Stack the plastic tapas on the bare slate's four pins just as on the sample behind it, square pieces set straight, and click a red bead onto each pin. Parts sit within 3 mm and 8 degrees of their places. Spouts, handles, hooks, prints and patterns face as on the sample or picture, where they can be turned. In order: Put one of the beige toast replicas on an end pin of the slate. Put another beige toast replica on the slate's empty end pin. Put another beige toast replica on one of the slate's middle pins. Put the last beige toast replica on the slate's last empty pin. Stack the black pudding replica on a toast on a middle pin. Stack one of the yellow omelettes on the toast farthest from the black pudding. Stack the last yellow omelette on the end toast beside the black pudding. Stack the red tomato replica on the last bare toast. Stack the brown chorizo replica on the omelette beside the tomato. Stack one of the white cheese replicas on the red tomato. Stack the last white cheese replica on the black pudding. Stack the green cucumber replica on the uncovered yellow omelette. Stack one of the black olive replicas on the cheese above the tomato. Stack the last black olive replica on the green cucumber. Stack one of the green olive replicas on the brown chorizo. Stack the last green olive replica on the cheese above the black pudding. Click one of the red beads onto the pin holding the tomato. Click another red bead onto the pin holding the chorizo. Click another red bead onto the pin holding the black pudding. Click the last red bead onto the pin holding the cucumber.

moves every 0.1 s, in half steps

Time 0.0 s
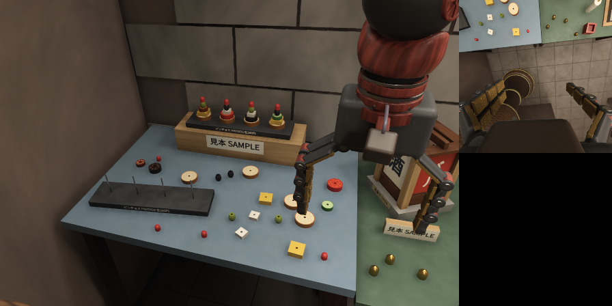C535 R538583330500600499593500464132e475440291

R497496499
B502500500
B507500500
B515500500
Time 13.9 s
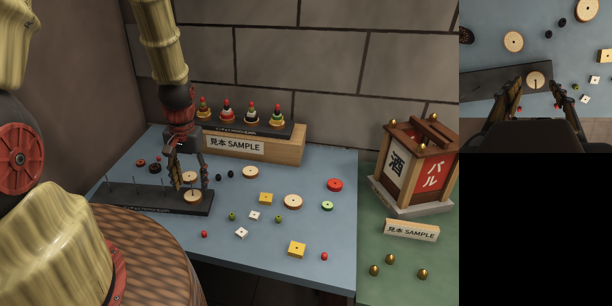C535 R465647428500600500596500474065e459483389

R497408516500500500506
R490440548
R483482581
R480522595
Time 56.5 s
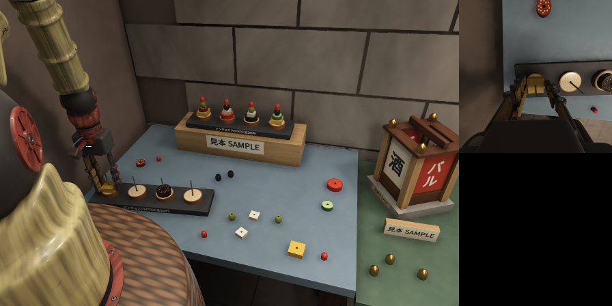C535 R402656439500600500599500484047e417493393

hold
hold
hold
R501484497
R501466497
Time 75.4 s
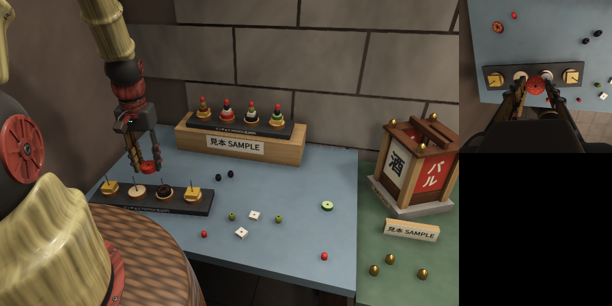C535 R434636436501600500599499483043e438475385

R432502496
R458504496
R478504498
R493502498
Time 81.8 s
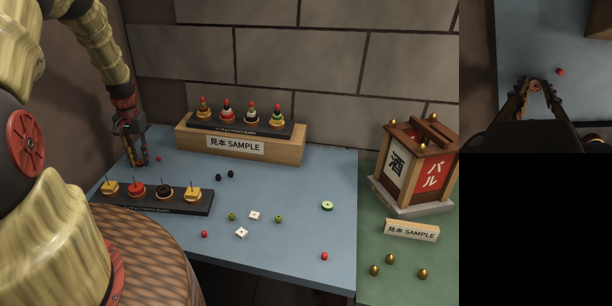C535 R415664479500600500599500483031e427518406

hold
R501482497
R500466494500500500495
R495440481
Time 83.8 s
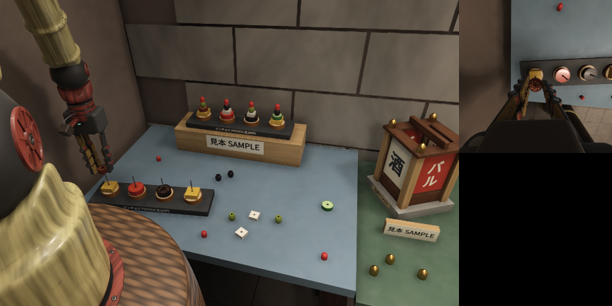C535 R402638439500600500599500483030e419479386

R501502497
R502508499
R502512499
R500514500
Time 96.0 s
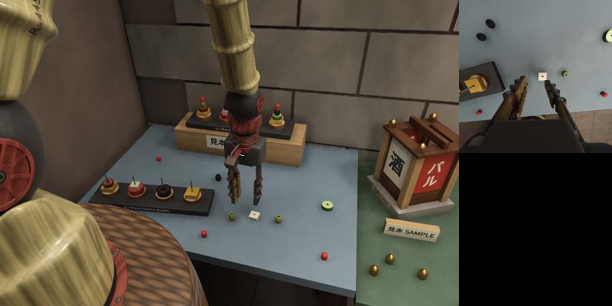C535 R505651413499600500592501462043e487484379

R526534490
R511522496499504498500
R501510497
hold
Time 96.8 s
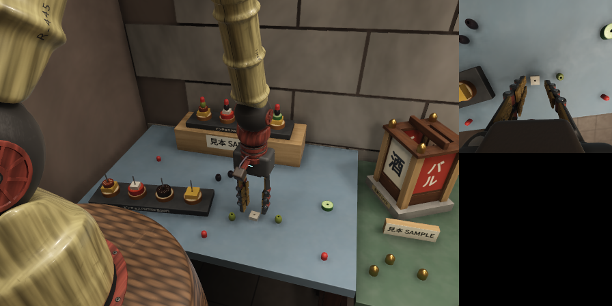C535 R508657412500600500591500459043e490489380

R500508500
R499518498
R499526496
R499528498500500500476
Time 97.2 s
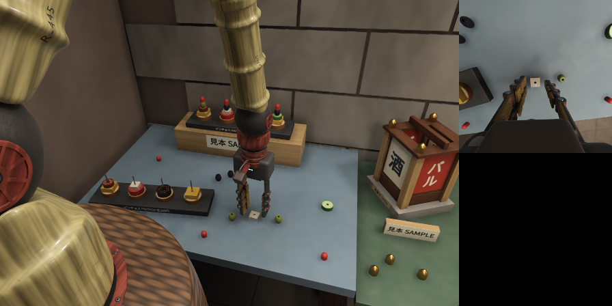C535 R508660412500600500591500459043e491492381

R499524498
R499516498
R499506498
hold
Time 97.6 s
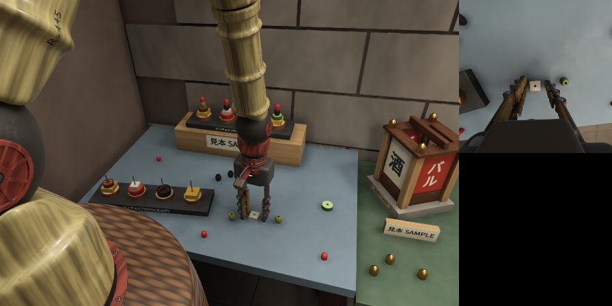C535 R508664413500600500591500459042e492496382

R499498496
hold
hold
hold
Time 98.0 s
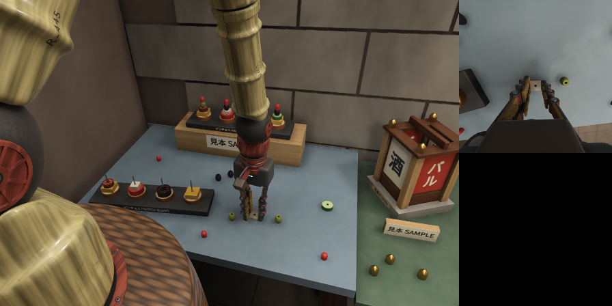C535 R508665412500600500591500459024e492496382

R499484498
R497466499500498500494
R486440503
R469424507500496500500
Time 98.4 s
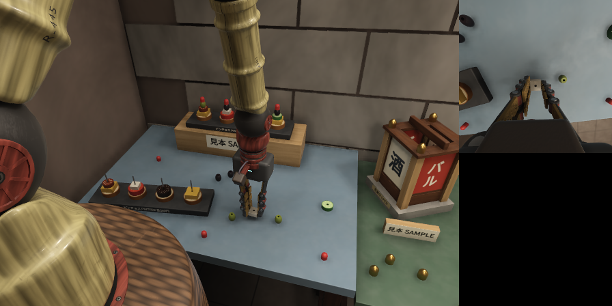C535 R507659413500600500591500459024e490491381

R440422516500492500500
R415434523500490500500
R400446529498488501500
R397454532499488503500
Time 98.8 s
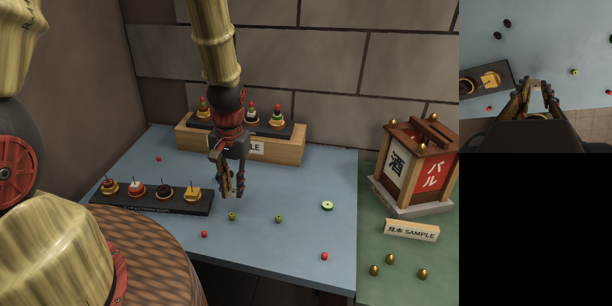C535 R492645417501600500594499466024e477478380

R395462533501490502500
R392468532501490502500
R392472530501490502500
R392474532501490502500
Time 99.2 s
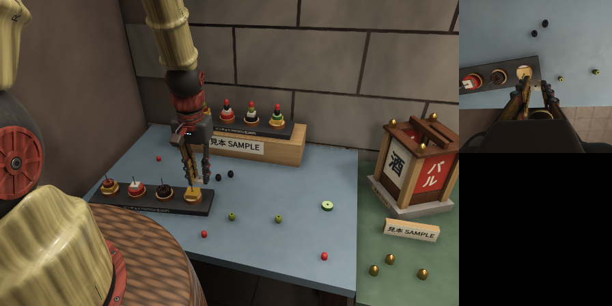C535 R470639424501600500596499473024e461473382

R396482530501490502500
R404490528499490503500
R419498524499490503500
R439502519501492502500
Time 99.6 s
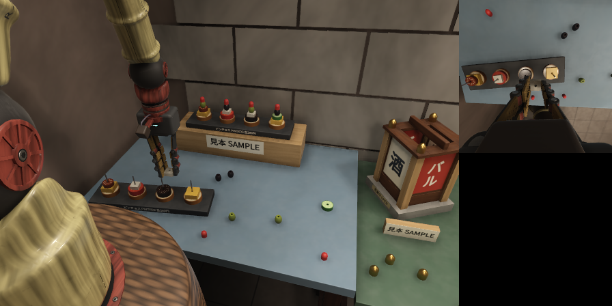C535 R450636430501600499598499480024e448473384

R461508510501494502500
R481508505501496502500
R494506500
R499500498503498501500
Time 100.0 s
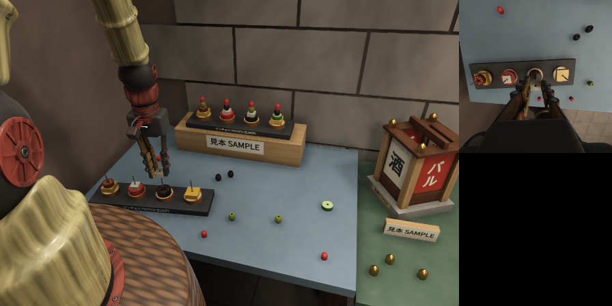C535 R444639432500600500599500483024e445475385

hold
hold
R501502497
R499508498
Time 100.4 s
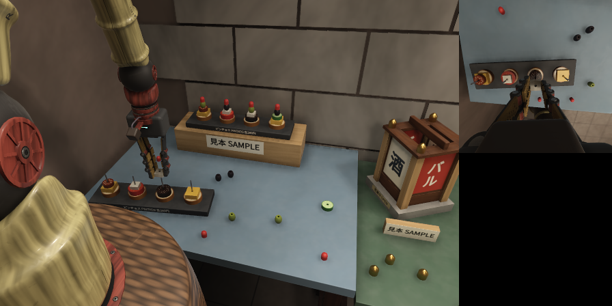C535 R444639432500600500599500484024e445475385

R499514498
R502516499
R501524497
R501532497
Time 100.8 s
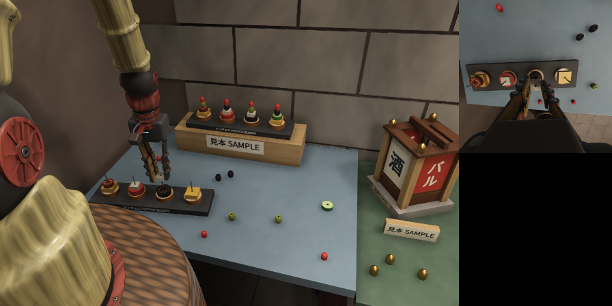C535 R444643432500600500599500484024e445478387

R500538496
R501538497
R501528497
R501514497500498500513
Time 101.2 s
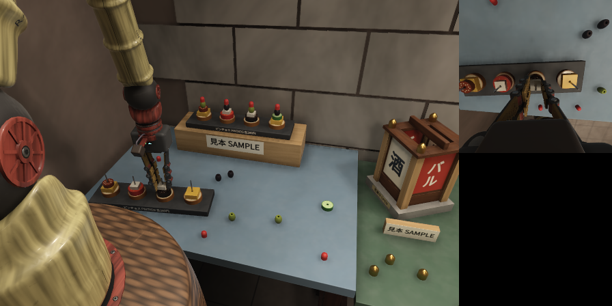C535 R444651432500600500599500484024e444485391

R501504497
hold
hold
hold
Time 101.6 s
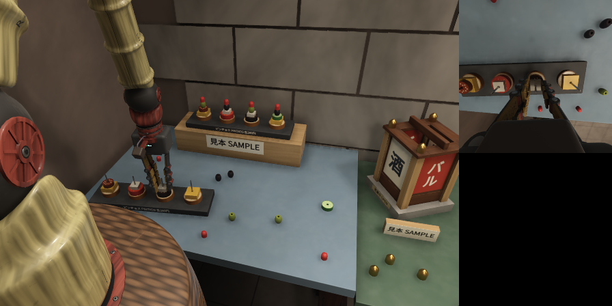C535 R444652432500600500599500484029e444486391

hold
hold
hold
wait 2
R501482497
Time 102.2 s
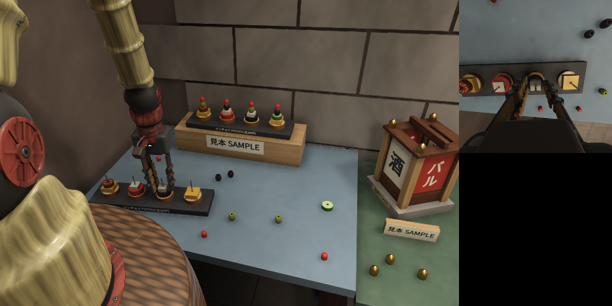C535 R444652432500600500599500484037e444486391

R501464497
R507436497
R519422493
R557436492
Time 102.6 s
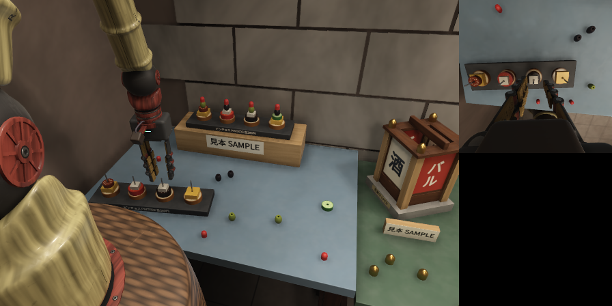C535 R447640432500600501599500485037e445477386

R595470486500502500513
R618496486
R623504486
R620506485
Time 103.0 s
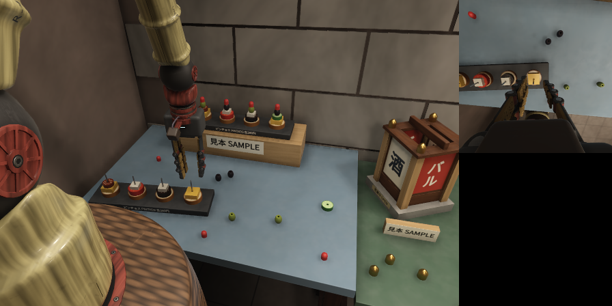C535 R470639429499600500599501484038e460475384

R618508484
R616508484
R618510484
R618512484
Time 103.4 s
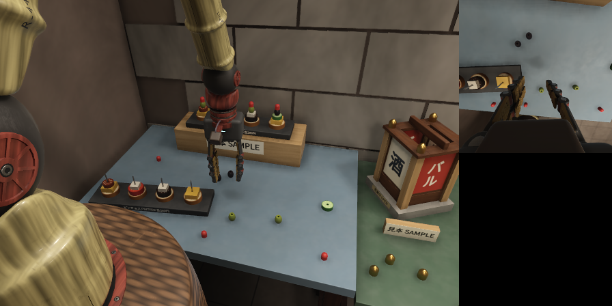C535 R494641426499600500599501484050e475478382

R618514486
R618516486
R618518486
R618518486
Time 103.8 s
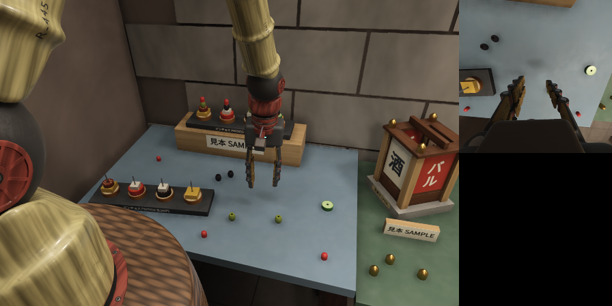C535 R518645424499600500599501484050e490484379

R617518486
R616520484
R614522485
R608522487
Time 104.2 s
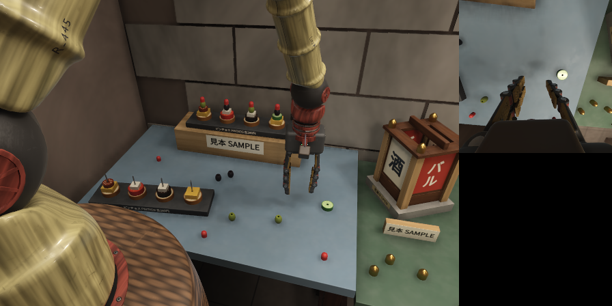C535 R542650421499600500599501484050e504492376

R598522487
R581522489
R561520492
R537516495
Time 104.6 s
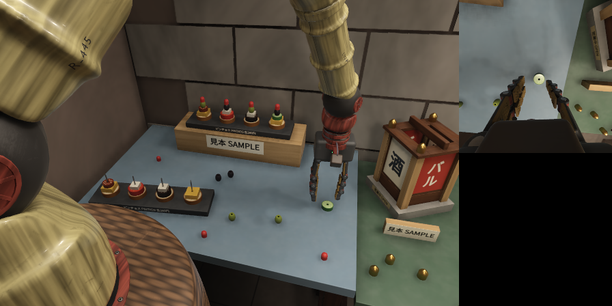C535 R558655420499600500599501484050e514501373

R518512497
R506506498
hold
hold
hold
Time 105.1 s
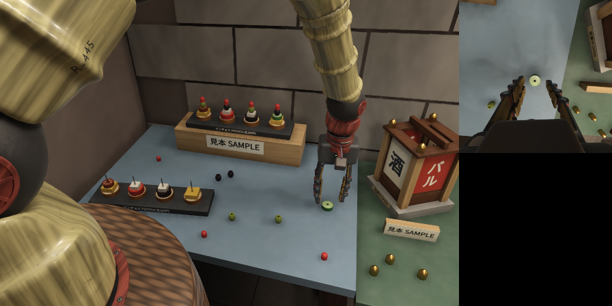C535 R560657419500600500599500484050e516504373

hold
hold
R494496500
hold
hold
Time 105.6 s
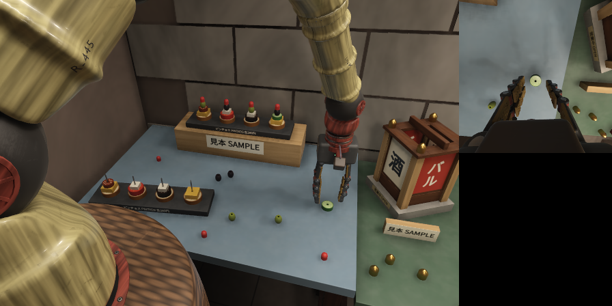C535 R560657420500600500599500484050e515503373

hold
R497508499
R497518499
R497526499
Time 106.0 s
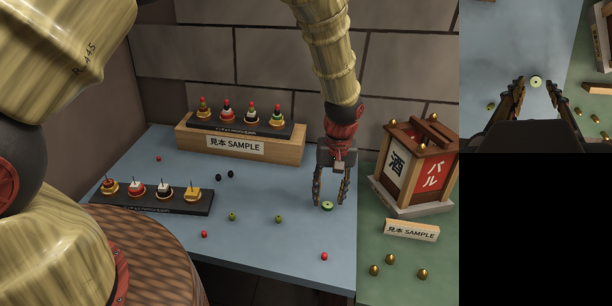C535 R559660420500600500599500484050e516505374

R500526500500500500477
R497522499
R497514497
R498502501
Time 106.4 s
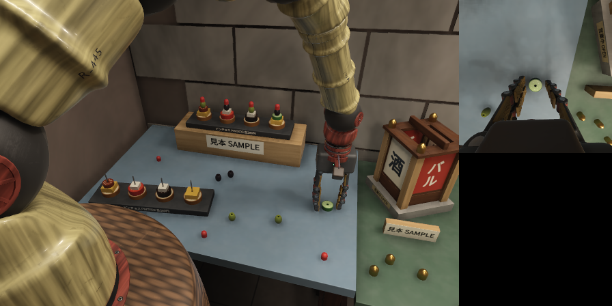C535 R560664420499600500599501484044e516510374

hold
R497496499
hold
hold
hold
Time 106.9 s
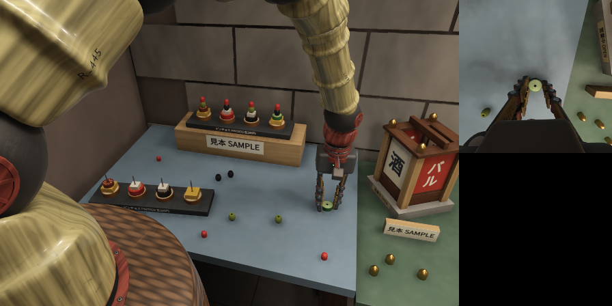C535 R560665420499600500599501484030e517510374

R497484499499500498496
R493468498
R473448502
R446438503
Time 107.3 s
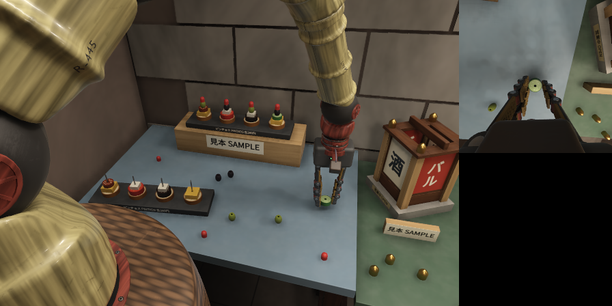C535 R556658420500600500599500484030e515505374

R417440507
R399450510
R388460510
R388466510
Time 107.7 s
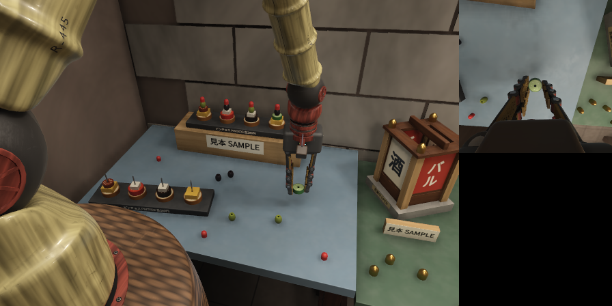C535 R536648422501600500599499484030e503491376

R386468509
R386470509
R386470509
R386472509
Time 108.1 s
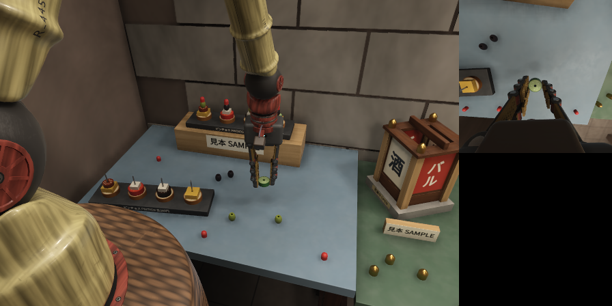C535 R513643424501600500599499484030e489482378

R384474509
R384478509
R386478509
R386480510501500504500
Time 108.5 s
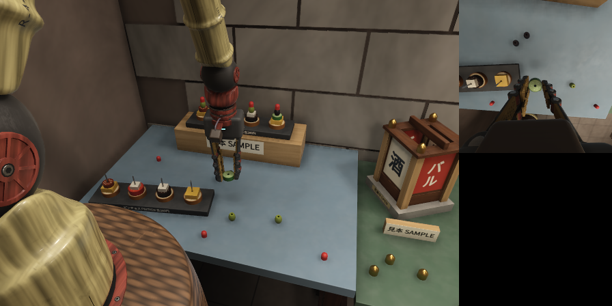C535 R489638426501600500599499484030e474476380

R390484509
R398488508
R417494506
R436500505
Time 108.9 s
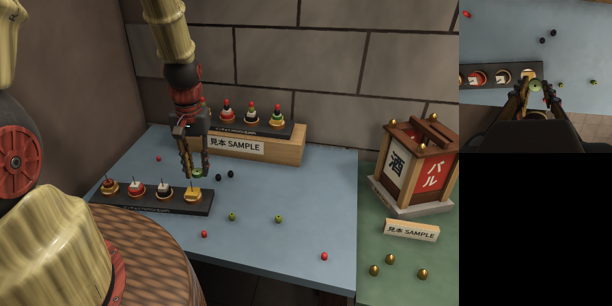C535 R469637428501600500599499484030e461473382

R458506503
R478506500
R493504498
hold
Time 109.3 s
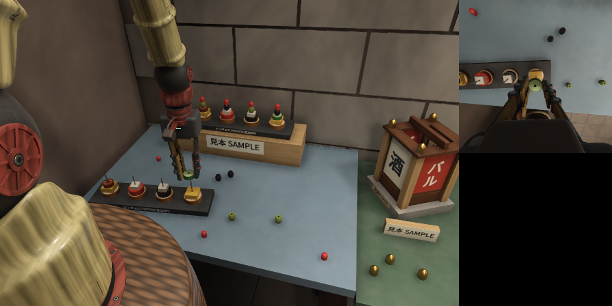C535 R465639428500600500599500484030e458474383

hold
hold
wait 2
R503496497
R505496496
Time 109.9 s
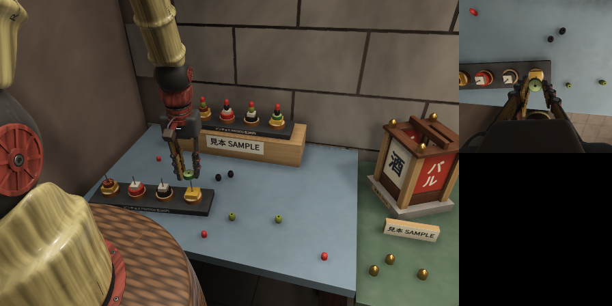C535 R465638428500600500599500484030e458474383

hold
hold
hold
R501502497
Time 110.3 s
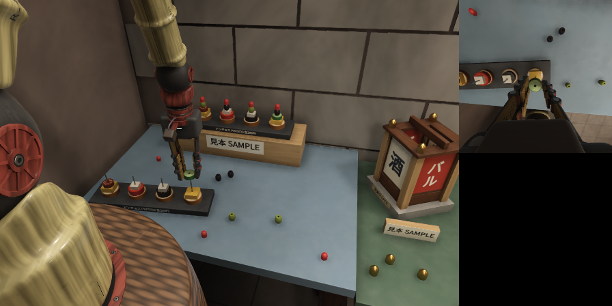C535 R465638428500600500599500484030e458474383

R502508499
R502514499
R501518497
R501526497
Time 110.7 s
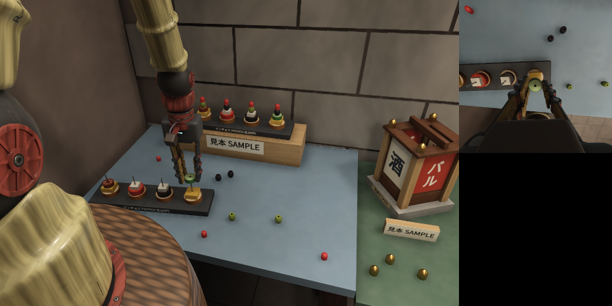C535 R465642428500600500599500484030e459477384

R501532497
R501536497
R500538496
R501528497
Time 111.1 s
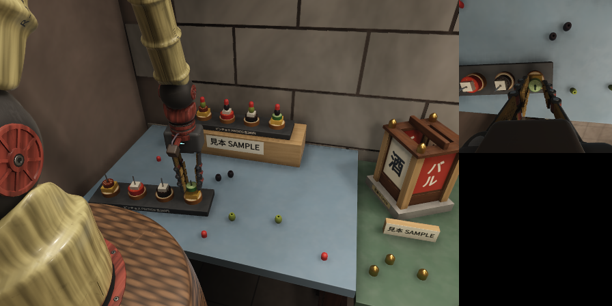C535 R465650428500600500599500484030e459483388

R500516496500500500514
R501504497
hold
hold
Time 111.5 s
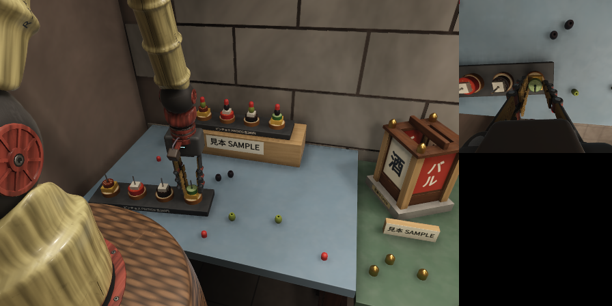C535 R465652428500600500599500484038e459485389

hold
hold
hold
hold
R501484497
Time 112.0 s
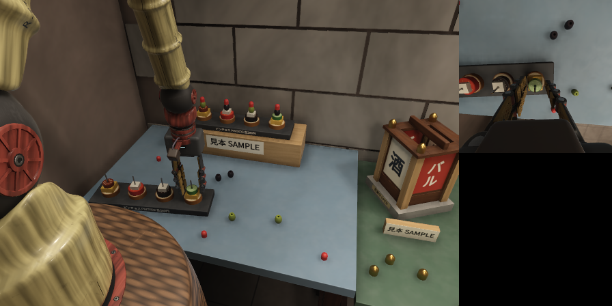C535 R465652428500600500599500484044e459486389

R501468497
R501440497
R503424501
R522438530500502500500
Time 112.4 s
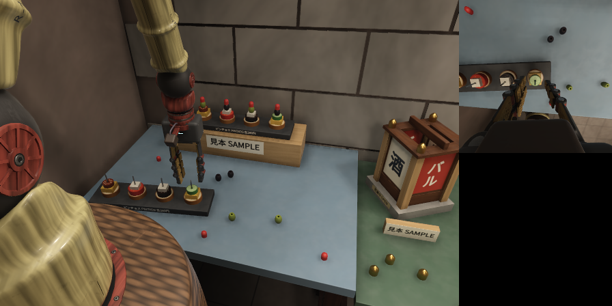C535 R466640429500600500599500484044e459477384

R541472557500506500494
R555514578500512500500
R555542580500514500500
R549554569500516500500
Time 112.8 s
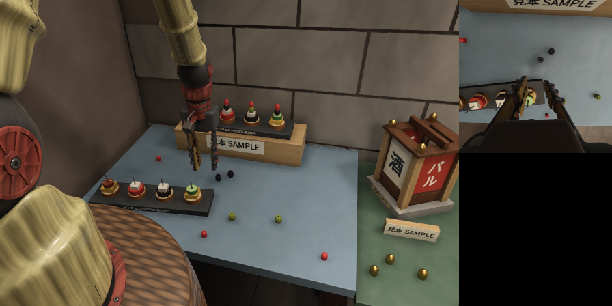C535 R476645445500600499597500476038e464484390

R541552557502514499500
R530546540502514499500
R521540526504512499500
R512530515504508499500
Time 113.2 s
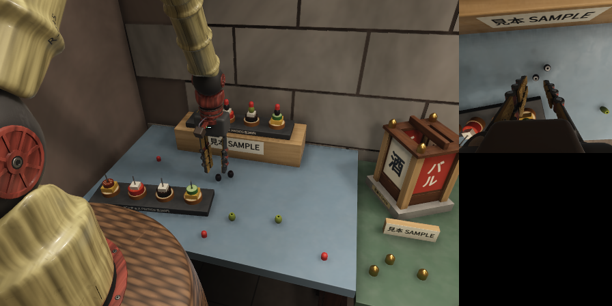C535 R482655453500600499594500467038e468497396

R507520506502506499500
hold
hold
hold
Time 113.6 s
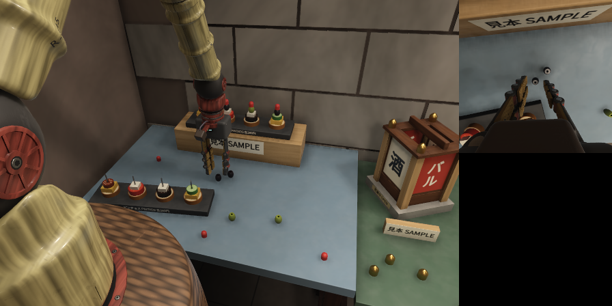C535 R483657454500600500594500465038e469500397

hold
R501508497
R501518497
R501526497
